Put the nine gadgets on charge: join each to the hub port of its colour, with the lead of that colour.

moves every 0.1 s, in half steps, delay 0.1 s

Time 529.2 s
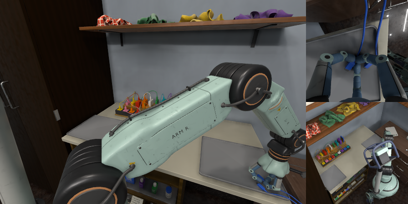C523 R616638349500600500410500457007t500487633i504502633m486508633e547526329

R500496500502502499500t500506497i493495494m506496496
R500492500t500505497i494496495m504497497
R500488500500500500500m504497498
R500482500t500504498i496497497m502498499
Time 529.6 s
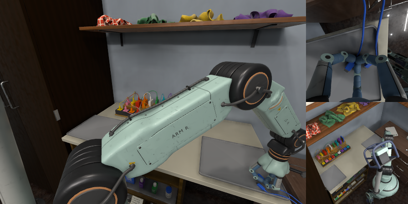C523 R616638349500600501409501458004t500488633i503502632m489507631e547526329

R502474499
R502466499t500505497i495496496m503497498
R500462500
R500464500i496496496
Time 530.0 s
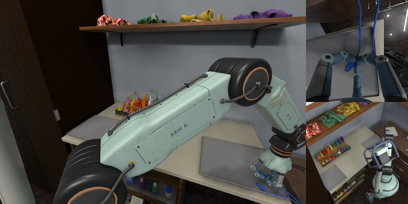C523 R616632349500600500409500458004t500488633i503503633m489508631e546523329

R500472500i495496495
R500480500t500506497i494495495m504496498
R500490500
Rt500504497i496496496m503497498
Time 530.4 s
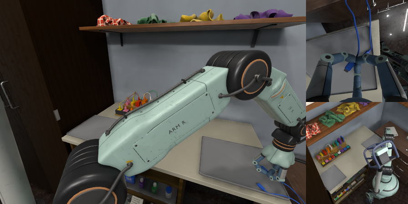C523 R616626349500600500409500458004t500488633i502503633m488508631e544519328

Rt500505497
hold
R501498502
R498492504501498497500
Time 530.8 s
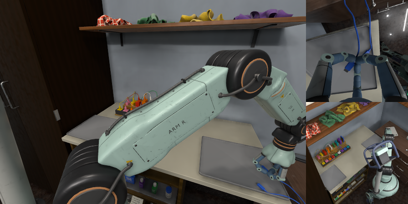C523 R616626349500600500409500458004t500488633i502502633m488508631e544519328

R494484509500494496500
R490472515501492495500
R488462519502488492500
R482450525500484488500
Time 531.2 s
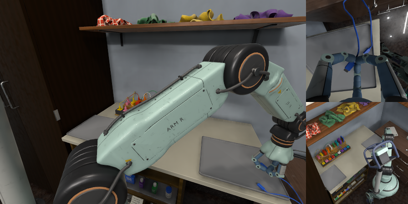C523 R615622351503600501411503454004t500488633i502502633m488508631e541516329

R475444532502480487500
R466438540502476485500
R459434544501474483500
R452436548501474483500
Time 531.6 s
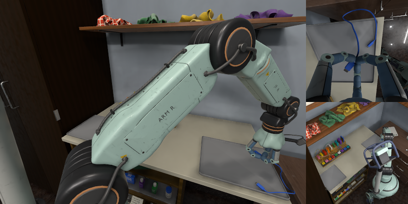C523 R609610357513599503420512442004t500488633i502503633m488508631e531504330

R448440550502472485500
R446444549504470484500
R441448550504470484500
R445454545503474486500
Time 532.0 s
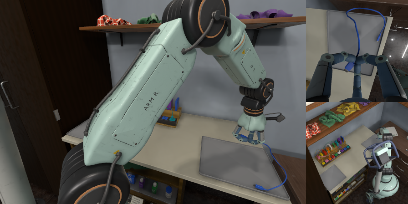C523 R599597368525596509436523426004t500488633i502503633m488508631e516492330

R452460541502476487500
R461466533503480489500
R471474525502484492500
R481482519501488495500
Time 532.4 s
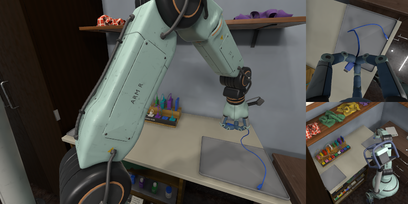C523 R588587377533593516454531417004t500488633i502503633m488508631e504485329

R488490512502494496500
R494496506
R497498502500498500500
hold
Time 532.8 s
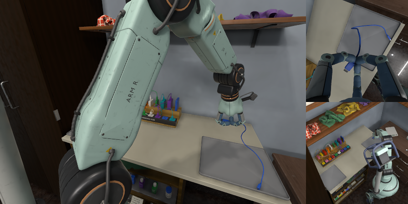C523 R585585380535592519460533415004t500488633i502503633m488508631e501483328

hold
hold
hold
hold
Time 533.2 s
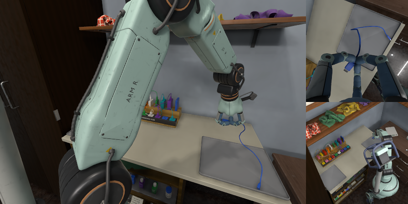C523 R585584380535592519460533414004t500488633i502503633m488508631e501483328

R493500504501496497500
R484498512500492496500
R472496519500484493500
R462494526501478490500
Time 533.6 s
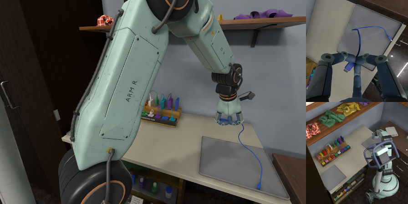C523 R583584382536591520463533413004t500488633i502503633m488508631e499482328

R450492533502472487500
R438492540501466483500
R427492549502458480500
R415490556503452477500i496496496
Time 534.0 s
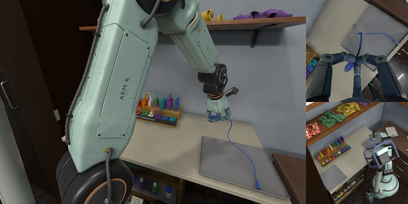C523 R572583389540587528486537408004t500488633i502503633m488508631e492479326

R408490560504448476500
R406492561506448475500
R407494563507448473500
R404496565507448473500
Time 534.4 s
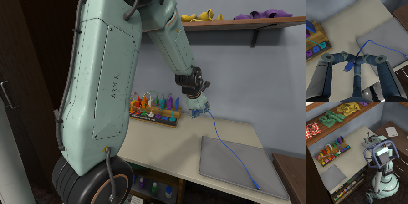C523 R553581402541578546528538411003t500488633i502503633m488507631e484477323

R399502566507450473500
R402506566507450473500
R409512567508452471500
R416518570508452471500
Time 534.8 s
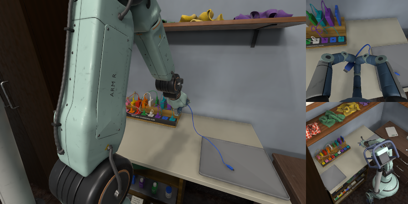C523 R533580416537567564566530431003t500488633i502503633m488507631e480476324

R431528572510456473500
R445534575511460472500
R464540580510464470500
R480544582513470471500
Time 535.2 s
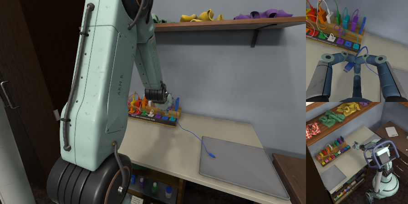C523 R517585432527556579589516458003t500488633i502503633m488507631e482480335

R495548585514474473500
R508548586515478475500
R518546585518484475500
R524542579518488475500
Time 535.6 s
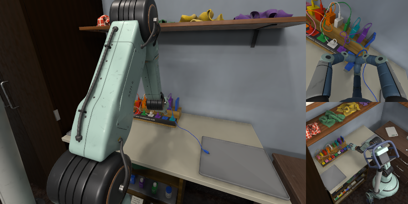C523 R514594451520543588598499478003t500488633i502503632m488507631e487493355

R525534569515490479500
R523528557514494485500
R520522544512496488500
R518514534509498492500
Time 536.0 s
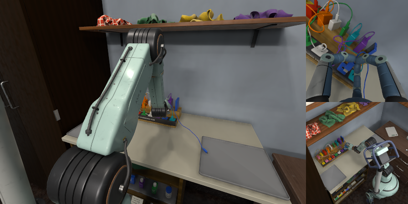C523 R519601467519529594598486485003t500488633i502503632m488507631e493507368

R513508522508498493500
R508506514
R504502507502500499500
hold
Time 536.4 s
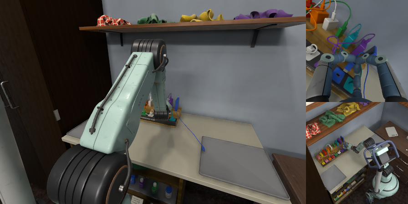C523 R521603472519524595597482486003t500488633i502503632m488507631e495513372

hold
R498506501499500498500
R498514501498500497500
R498526501498498492500
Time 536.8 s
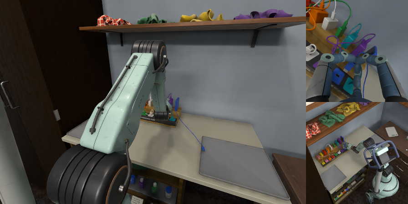C523 R521604473519523595597481485003t500488633i502503632m488507631e495514373

R497534502497498490500
R497540502497498490500
R497536502497498490500
R497528502496498493500
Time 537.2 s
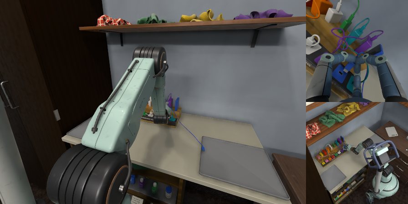C523 R521612473519524595596474487003t500488633i502503632m488507631e495519376

R497518499497500495500
R497510499
hold
hold
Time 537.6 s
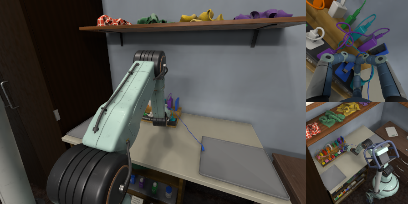C523 R520615473520525595595471488003t500488633i502503632m488507631e495522377

hold
hold
hold
R503502501
R503506501
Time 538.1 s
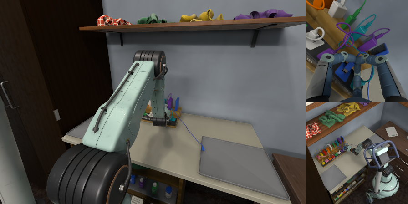C523 R520615473520525595595471488003t500488633i502502632m488507631e495522377

R504506502
R504504502
R503504501
R501504502
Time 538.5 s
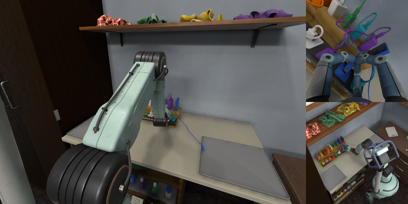C523 R521616474520525595595471488003t500488633i502502632m488507631e496523378

R499504503
R498504501
R498504501
hold
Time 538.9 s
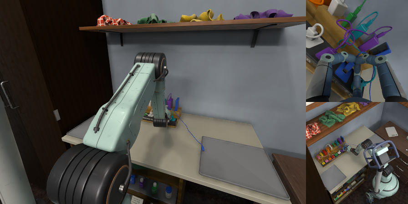C523 R521617474520525595595471488003t500488633i502502632m488507631e496524378

R500502500
R499504498
hold
hold
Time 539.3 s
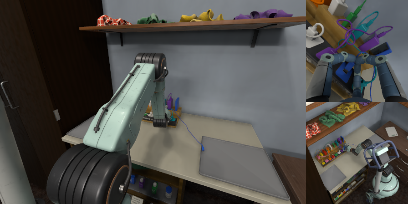C523 R521618474520525595595471488003t500488633i502502632m488508631e496524379

R500500500
hold
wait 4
R501504490496500500500
R503508482492500502500
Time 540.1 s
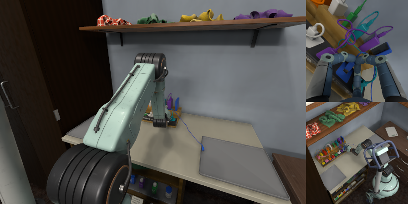C523 R521618474520525595595471488003t500488633i502502632m488508631e496524379

R505510478483500503500m503497498
R505512481473500505500
R504512484469500507500i494495495m503497498
R505514485466502506500t500507496i493495495m504497498
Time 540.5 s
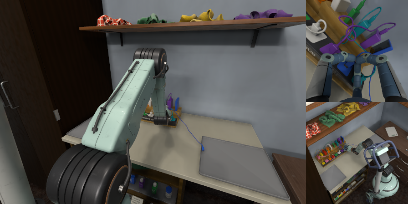C523 R521618471519536591596472491004t500487634i503503633m490507631e496519376

R503510493468502505500t500507495i492494495m504497498
R502510496470502504500t500508494i492494494m504497497
R502510496480502502500t500509494i491494494m505497497
Rt500510493i491493493m506497496
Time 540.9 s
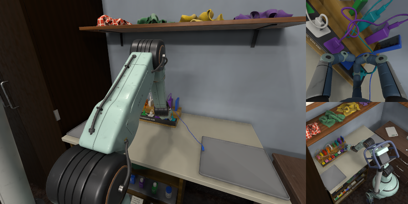C523 R522619469518556581597474496002t500487635i503503632m491505630e494513372

R502512496496500500500
hold
hold
Rt500512492i489492492m508496495
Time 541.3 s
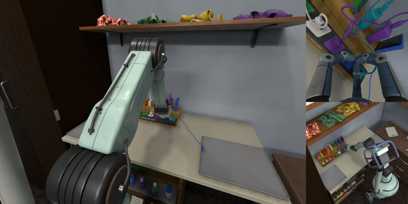C523 R522619469518558579597475497002t500487635i502503631m491505630e494512372

R502516496t500513490i487492490m509495493
R502522496i487491490m510495493
R502526496t500514490i486491489m510494492
R501502502500500500500t500514489i485490488m511494491
hold
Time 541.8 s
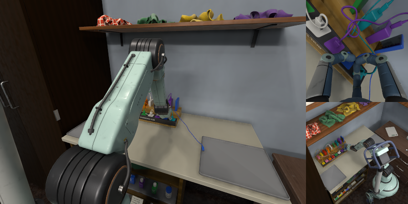C523 R521619469518558580597475496001t500488635i502503631m491505630e494513372

Rt500515488i485490487m513494490
Ri484490487
Rt500515488i484490486m514494489
Rt500516487i483489485m515493488
Rt500515488i484490486m514494489
R500500500500500500500t500512491i487492490m511496493
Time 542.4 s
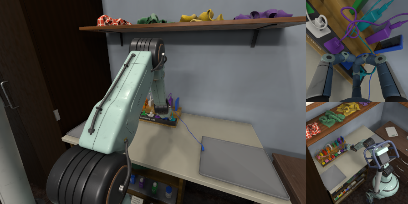C523 R521618469518558580597475496000t500489634i501502631m490503630e493512372

Rt500510493i491493494m508498496
Rt500507495i494495497m505499498
Rt500506496i495496498m503500499
Rt500507495i495496497
